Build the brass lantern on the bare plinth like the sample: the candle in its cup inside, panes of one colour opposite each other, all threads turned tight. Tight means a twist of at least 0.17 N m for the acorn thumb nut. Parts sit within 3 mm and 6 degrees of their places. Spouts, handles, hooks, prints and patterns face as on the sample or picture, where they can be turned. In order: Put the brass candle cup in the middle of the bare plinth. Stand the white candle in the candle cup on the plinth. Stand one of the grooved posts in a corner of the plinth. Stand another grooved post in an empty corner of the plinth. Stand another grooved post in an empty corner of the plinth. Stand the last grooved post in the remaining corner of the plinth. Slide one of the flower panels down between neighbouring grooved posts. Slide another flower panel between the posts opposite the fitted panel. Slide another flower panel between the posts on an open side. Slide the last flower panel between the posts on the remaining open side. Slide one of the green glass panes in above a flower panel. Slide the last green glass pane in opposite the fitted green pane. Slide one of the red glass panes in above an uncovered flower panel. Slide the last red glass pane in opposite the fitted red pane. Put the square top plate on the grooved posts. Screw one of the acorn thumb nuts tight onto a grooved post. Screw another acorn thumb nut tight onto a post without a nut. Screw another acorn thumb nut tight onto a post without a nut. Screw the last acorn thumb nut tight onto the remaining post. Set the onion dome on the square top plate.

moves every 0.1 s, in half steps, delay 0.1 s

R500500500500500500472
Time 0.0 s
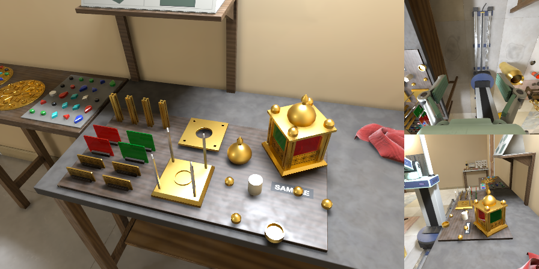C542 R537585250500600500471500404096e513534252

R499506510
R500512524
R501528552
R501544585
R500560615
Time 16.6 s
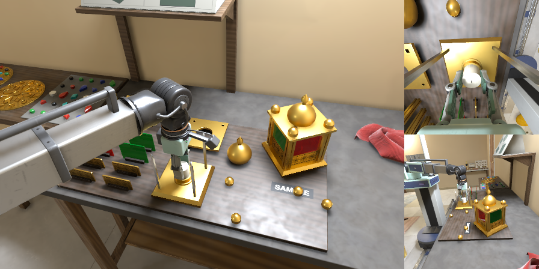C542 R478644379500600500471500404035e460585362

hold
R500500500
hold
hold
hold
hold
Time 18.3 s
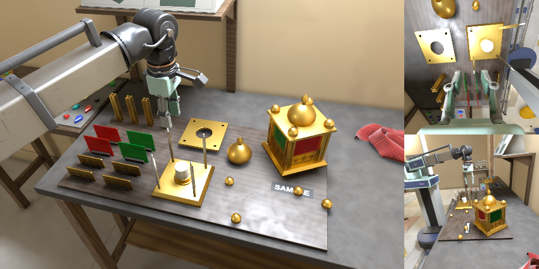C542 R471612402500600500466500406041e454558386

R454552650500508502500
R455554644500508500500
R458552634502506500500
R465542607502504500500
R476530576
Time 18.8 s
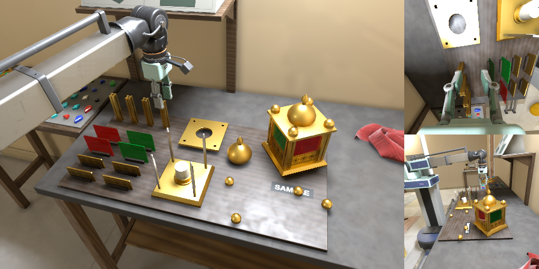C542 R463622430500600499461499408041e449566409

R488514541
R494506519
hold
hold
hold
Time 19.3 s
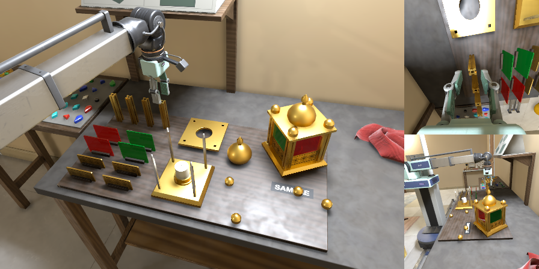C542 R460625440500600500460500408041e447569418

R500506498500492500500
R500512496500484500500
R498528496500478500500
R498540496500480500500
R498548498
R500544500500494500500
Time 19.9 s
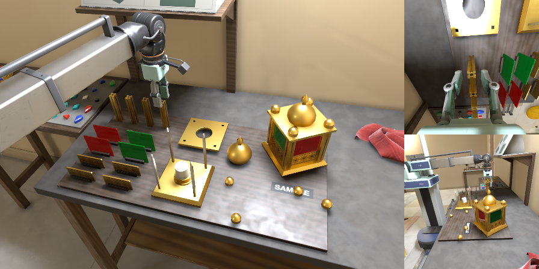C542 R459629439500600500470500405041e447573418

R500532500
hold
hold
R500500500500500500460
hold
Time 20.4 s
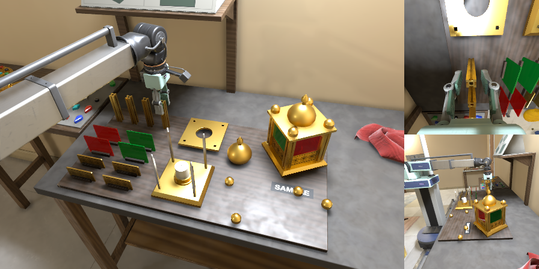C542 R459635439500600500473500404041e447578418

hold
hold
hold
hold
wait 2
R500484500
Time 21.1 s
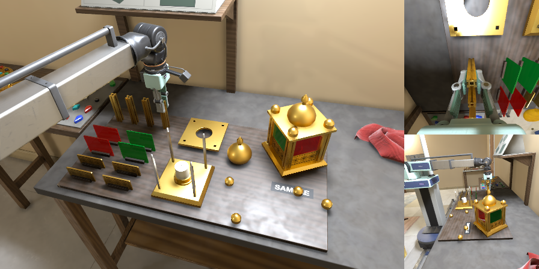C542 R459635439500600500473500404018e447578418

R500462500
R500422498
R503386494
R506360484
R511350471
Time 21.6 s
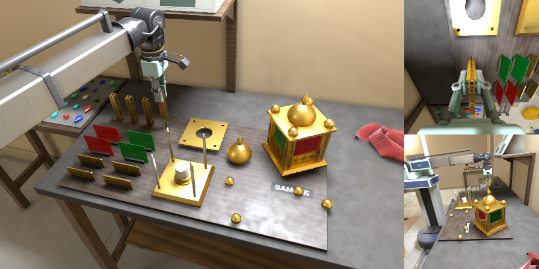C542 R460619438500600500473500404018e447563417

R517356448
R526368424
R537394397
R545420376500502500500
R548450362
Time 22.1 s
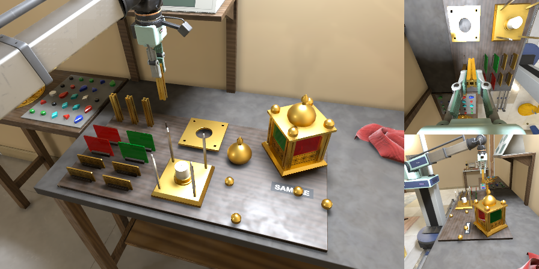C542 R466593422500600500473500404018e452541401

R551474354
R554492351
R554502351
R554506351
R554506351
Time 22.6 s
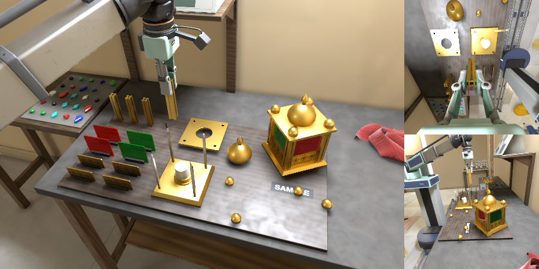C542 R476590394499600500472500404018e459539378

R551506354
R548508366
R537514397
R525518432
R511516467
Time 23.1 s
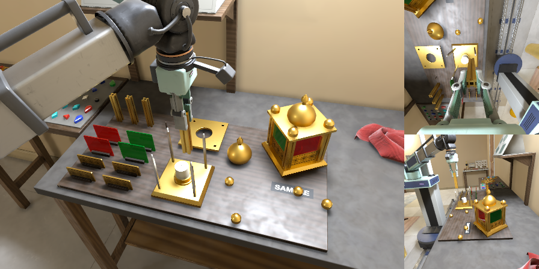C542 R485593366499600501472500404018e466541352

R505508488
hold
hold
hold
R498510500
R498520498
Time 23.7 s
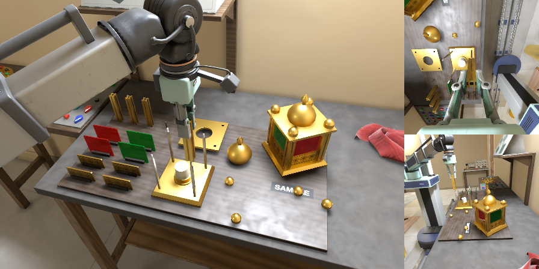C542 R487594363500600500472500404018e467543348

R498532498
R500538500
R500544500
R500554500
R500578500
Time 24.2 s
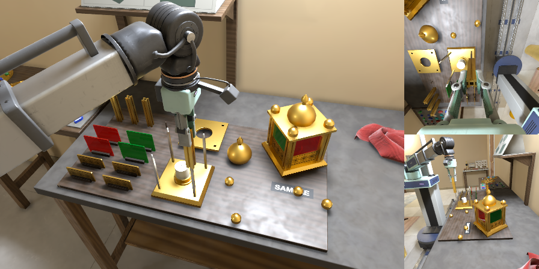C542 R486602363500600500472500404018e467551348

R500600500
R500614500
R500612500
R498590500
R500564500
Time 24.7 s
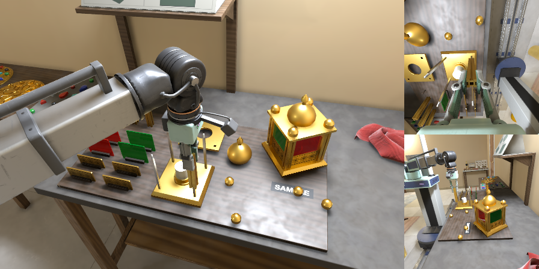C542 R486624363500600500472500404018e467569348

R500534500
hold
hold
hold
R500502500500500500514
hold
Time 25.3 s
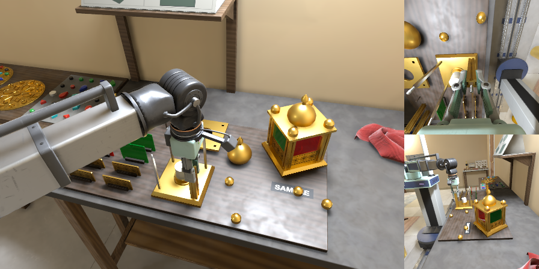C542 R486630363500600500472500404018e467573348

hold
hold
hold
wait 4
R500482500
R500460500
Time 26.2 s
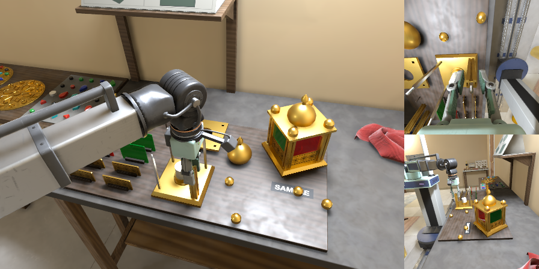C542 R486630363500600500472500404032e467573348

R498422500
R495392506500500500508
R485378529
R470388559
R450428595
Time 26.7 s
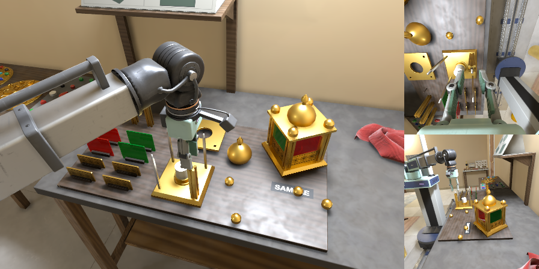C542 R485611366500600500472500404040e465555351

R437472622
R430510636
R427532639
R427542639
R428544637
